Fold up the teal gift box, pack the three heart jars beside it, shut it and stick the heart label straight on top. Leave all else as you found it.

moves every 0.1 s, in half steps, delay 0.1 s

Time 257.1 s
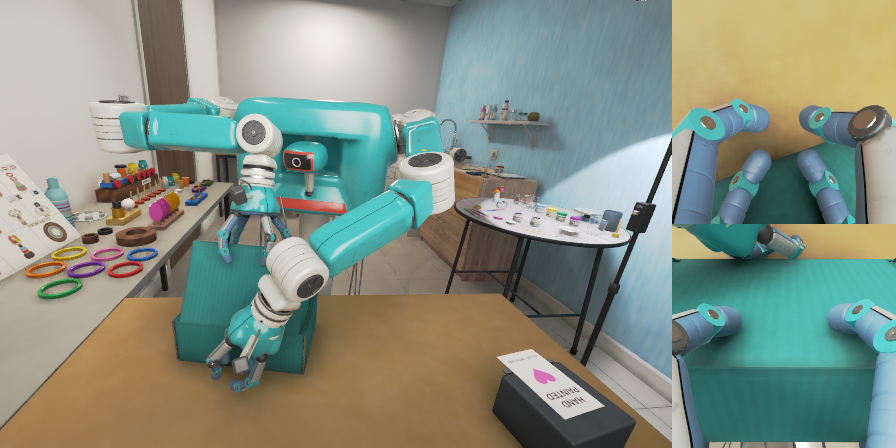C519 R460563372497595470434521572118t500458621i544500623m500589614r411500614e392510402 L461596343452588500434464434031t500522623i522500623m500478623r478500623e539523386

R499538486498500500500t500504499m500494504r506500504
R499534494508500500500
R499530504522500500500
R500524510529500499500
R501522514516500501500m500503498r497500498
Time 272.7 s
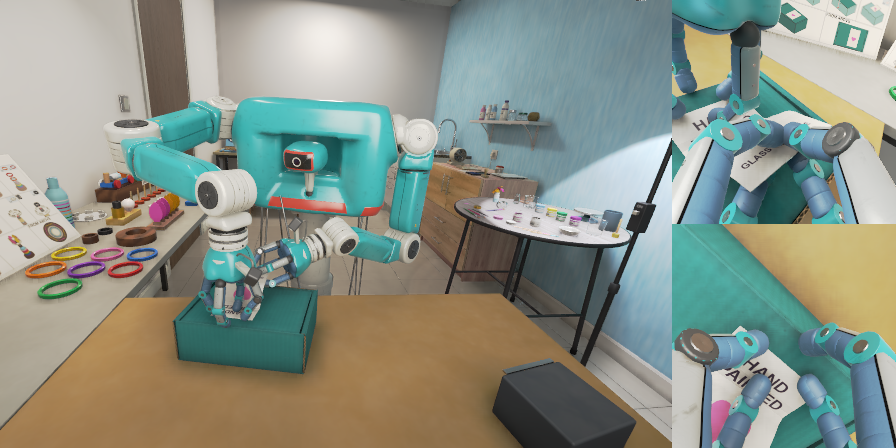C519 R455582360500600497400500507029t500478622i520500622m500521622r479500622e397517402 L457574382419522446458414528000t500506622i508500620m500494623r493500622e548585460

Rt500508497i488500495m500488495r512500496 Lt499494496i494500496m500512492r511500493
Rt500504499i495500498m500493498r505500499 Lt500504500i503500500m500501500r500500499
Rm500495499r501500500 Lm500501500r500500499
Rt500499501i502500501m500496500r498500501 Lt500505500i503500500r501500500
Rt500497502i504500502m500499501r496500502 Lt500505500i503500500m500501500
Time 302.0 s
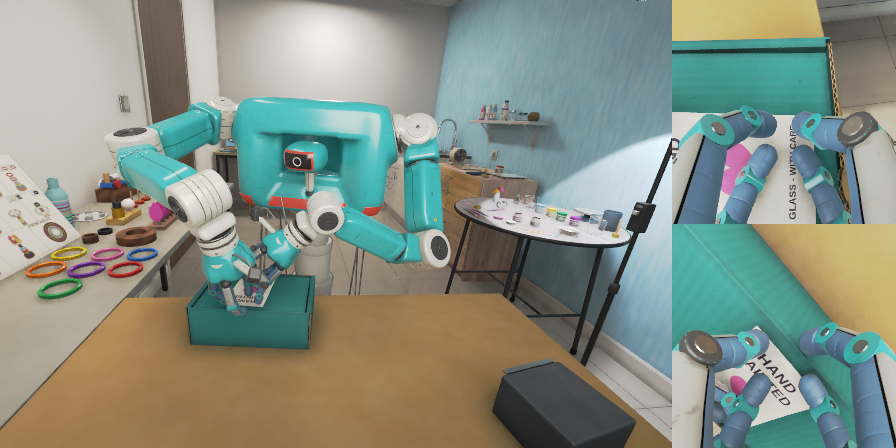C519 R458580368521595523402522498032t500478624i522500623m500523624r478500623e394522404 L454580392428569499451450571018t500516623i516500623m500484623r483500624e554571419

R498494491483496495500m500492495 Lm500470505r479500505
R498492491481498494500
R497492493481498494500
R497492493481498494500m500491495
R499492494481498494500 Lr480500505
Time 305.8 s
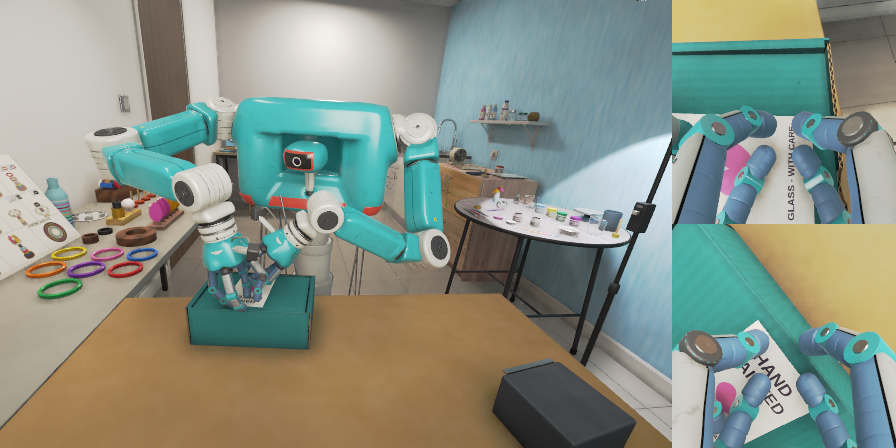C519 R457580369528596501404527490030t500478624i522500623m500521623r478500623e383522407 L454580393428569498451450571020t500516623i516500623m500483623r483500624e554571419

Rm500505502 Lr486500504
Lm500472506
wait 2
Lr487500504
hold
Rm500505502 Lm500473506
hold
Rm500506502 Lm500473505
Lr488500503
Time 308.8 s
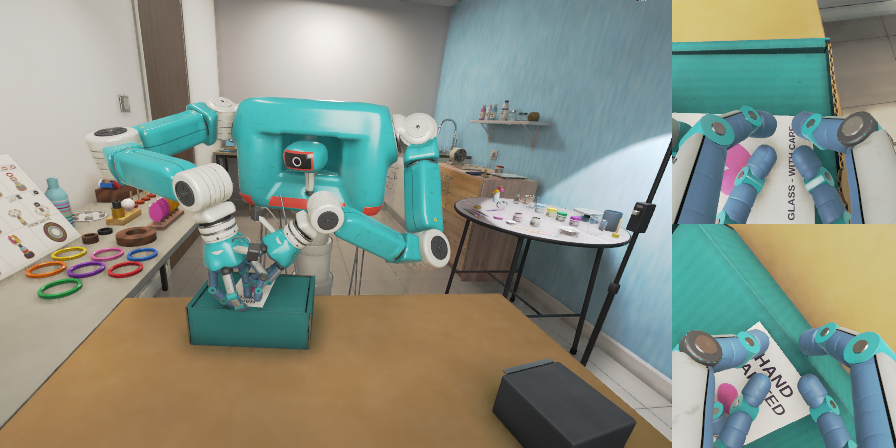C519 R457580369528596501404528490031t500478624i522500623m500522623r478500623e383522407 L454580393428569498450450571019t500516623i516500623m500484623r483500623e554571419

hold
Lm500476506r493500503
hold
Lm500477506
Rm500505502
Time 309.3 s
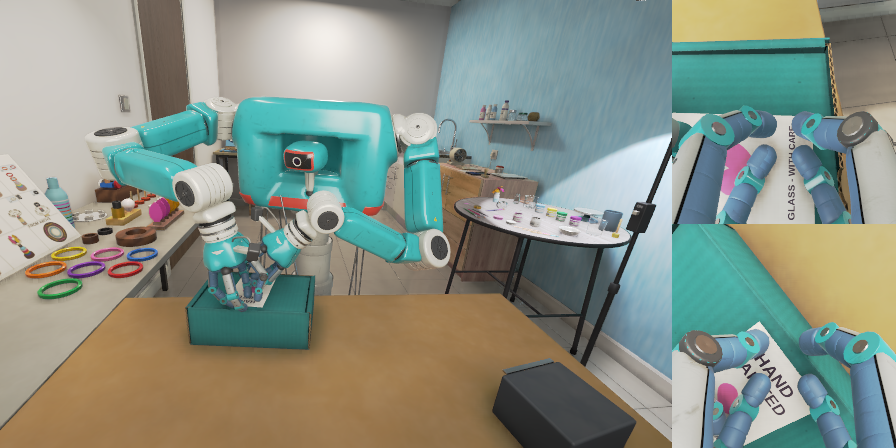C519 R457580369528596501404528490031t500478624i522500623m500522623r478500623e383522407 L454580393428569498451450571019t500516623i516500623m500484623r483500623e554571419

hold
Lm500477505
Lr494500502
hold
R497496475493500497500
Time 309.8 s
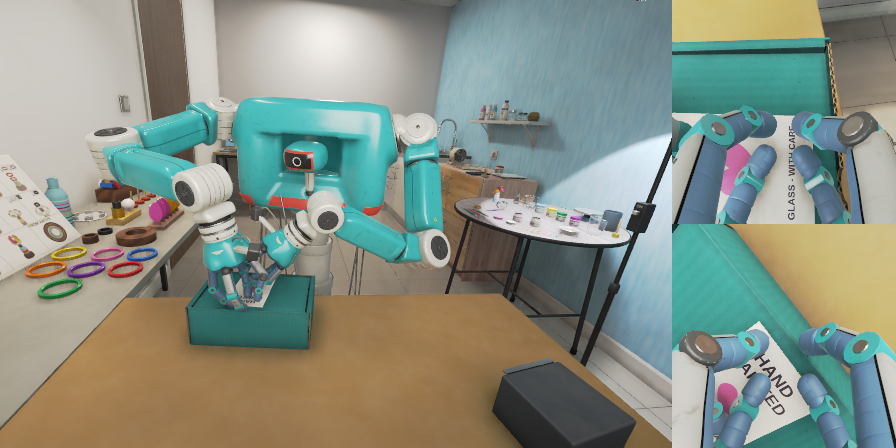C519 R457580369528596501404528490031t500478624i522500623m500522623r478500623e383522407 L454580393428569498451450571019t500516623i516500623m500484623r483500623e554571419

R497496475493500495500
Lr495500502
R499496475493498497500 Lm500478505
R499496475492498500500m500505502
R501498476493498507500
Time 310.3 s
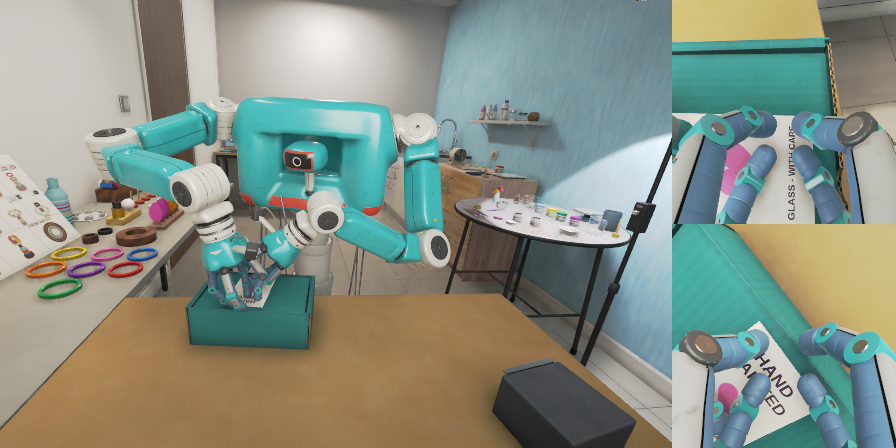C519 R457580369529596501405529490030t500478624i522500623m500522623r478500623e382523408 L454580393428569498451450571019t500516623i516500623m500484623r483500623e554571419

R502498476493498515500
R504498476492500521500
R504500476491500525500 Lr496500502
R504500478491498525500
hold
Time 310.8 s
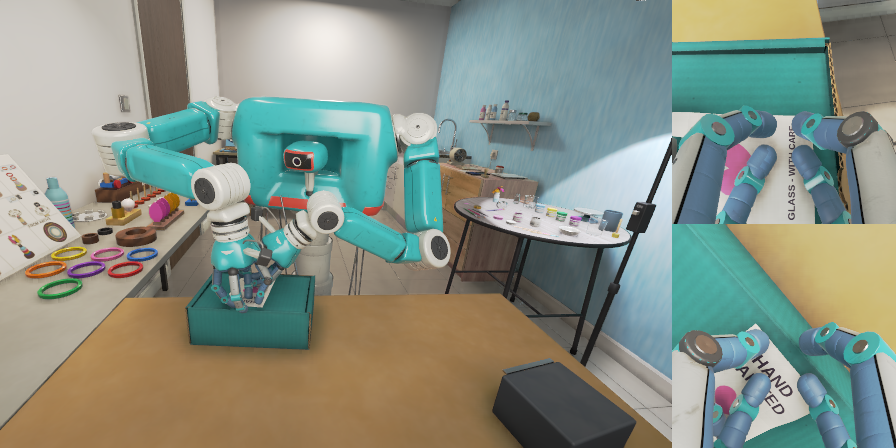C519 R458581369510600500401510490030t500478624i522500623m500522623r478500623e391519404 L454580393428569498451450571019t500516623i516500623m500484623r484500623e554571419

R500496478493498505500
Lm500478506
R498496477
hold
R500496478 Lr496500502
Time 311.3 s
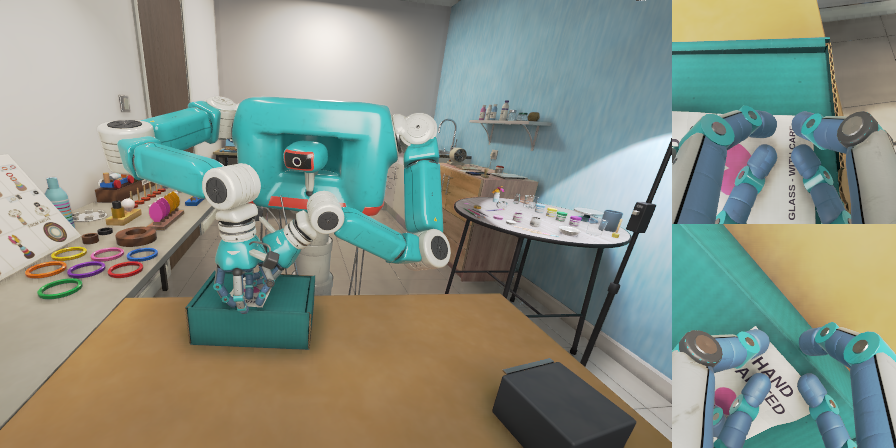C519 R458581369507600500401507490031t500478624i522500623m500522624r478500623e392518403 L454580393428569498451450571019t500516623i516500623m500484623r484500623e554571419

R504496478
R508496481
R508496481m500503501
hold
Rm500499500
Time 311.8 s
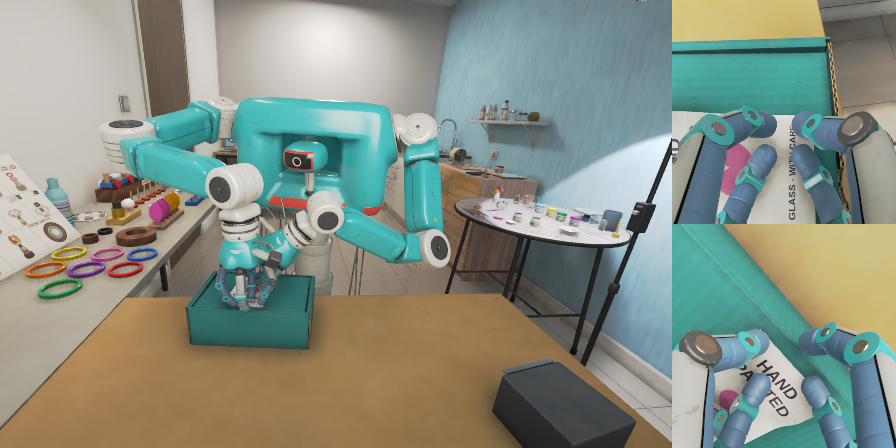C519 R459581369507600500401507491035t500478624i522500623m500526624r478500623e394518403 L454580393428569498451450571019t500516623i516500623m500484623r484500623e554571419

Rm500498500
Rm500497500
Rm500510500
hold
R502498480
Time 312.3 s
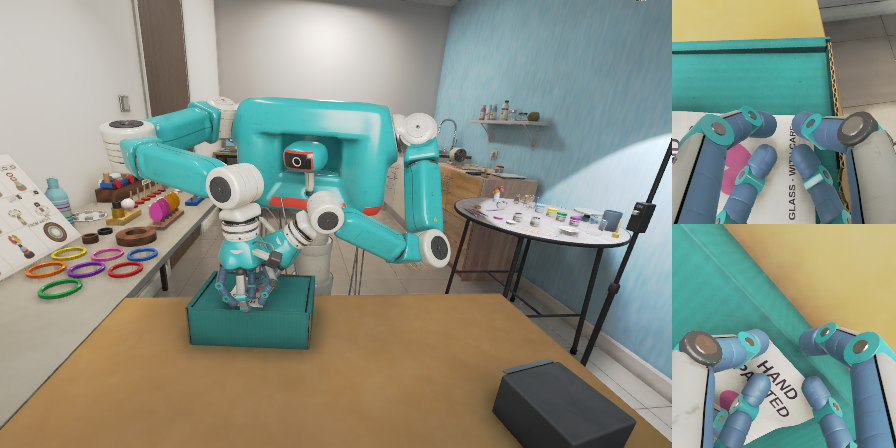C519 R460581369507600500401507490037t500478624i522500623m500528624r478500623e394518403 L454580393428569498451450571018t500516623i516500623m500484623r484500623e554571419

Rm500512501
Rm500515502
Rm500516502 Lr495500501
hold
hold
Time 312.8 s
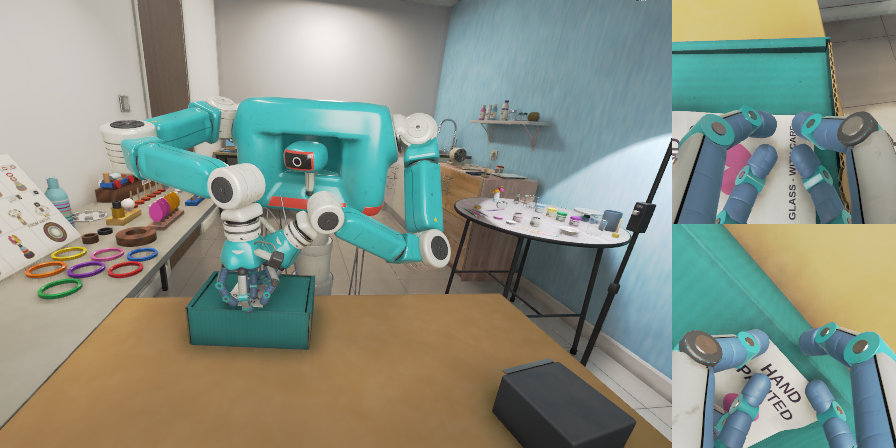C519 R460581369507600500401507491039t500478624i522500623m500530624r478500623e394518403 L454580392428569498451450571018t500516623i516500623m500485623r484500623e554571419

hold
Rm500516502
hold
Lr495500502
hold
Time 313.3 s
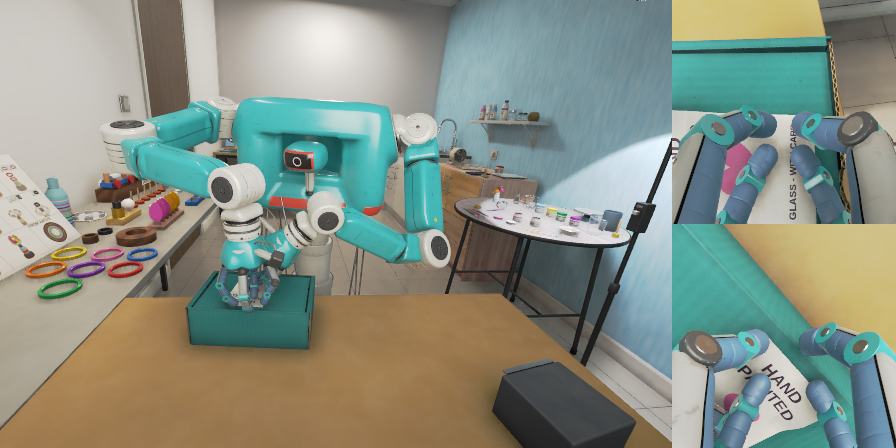C519 R460581369508600500401508491039t500478624i522500623m500531624r478500623e394518403 L454580392428569498450450571018t500516623i516500623m500485623r484500623e554571419

Rm500514501r508500500
Rm500516502r507500501 Lm500476506
Rr507500500
Rr506500499
Lr495500503
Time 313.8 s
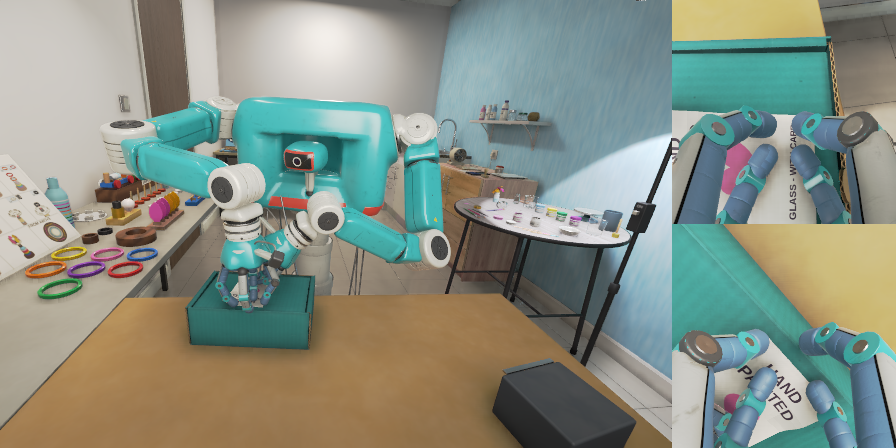C519 R461581369508600500401508491039t500478624i522500623m500531624r486500624e394518403 L454580392428569498450450571018t500516623i516500623m500485623r484500623e554571419

hold
hold
hold
hold
Lm500475506r494500502
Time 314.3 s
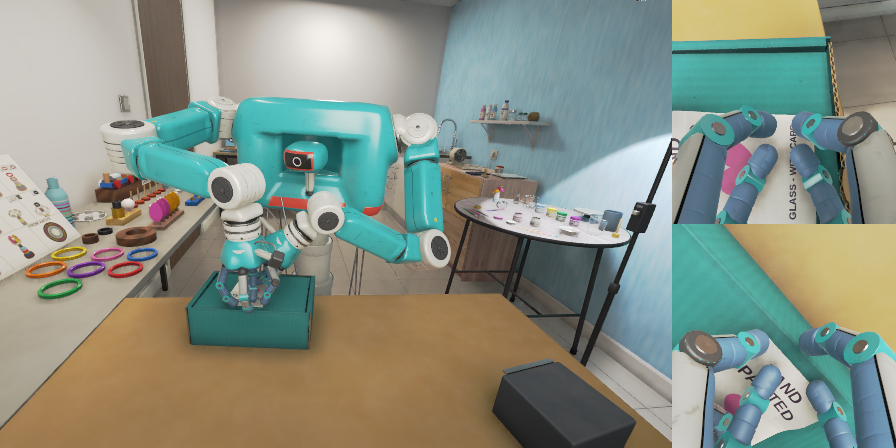C519 R461581369508600500401508491039t500478624i522500623m500531624r488500623e394518403 L454580392428569498451450571018t500516623i516500623m500485623r485500623e554571419

hold
hold
R500498480
R506498481
R510498481m500516501
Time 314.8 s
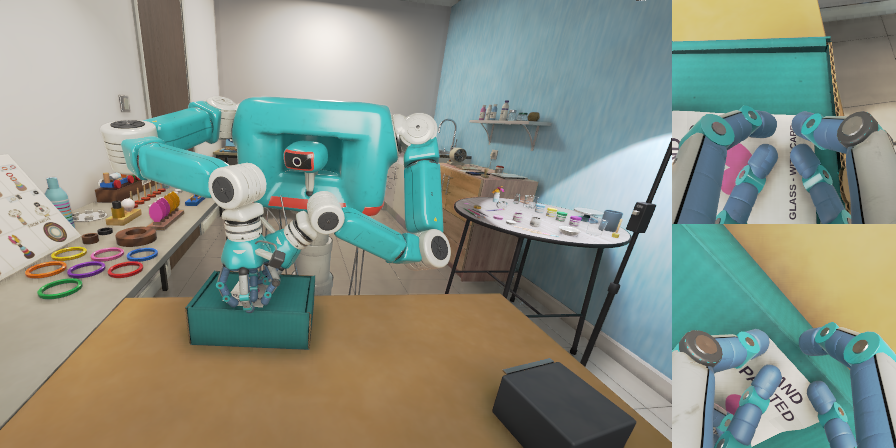C519 R461581369508600500401507491042t500478624i522500623m500533624r488500623e394518403 L454580392428569498451450571018t500516623i516500623m500485623r485500623e554571419

R510498481m500516501
R512498482m500516500 Lr493500502
R512498482m500516500
R512498482m500516499 Lm500474506
R512498482m500516499
